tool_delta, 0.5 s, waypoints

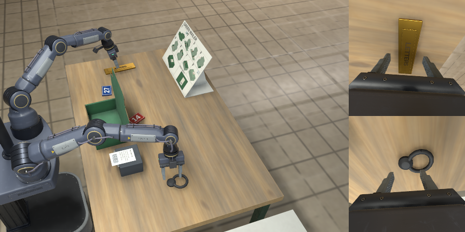R 24 1288 870, 5 96 -27, 98 0 19, 64. L -341 1288 1722, 19 98 8, -38 0 92, 80. Base. Camera 1350, 2 72 70, 100 -3 0

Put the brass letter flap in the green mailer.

R513500545501503500500 L485501552500500500500 B500500500
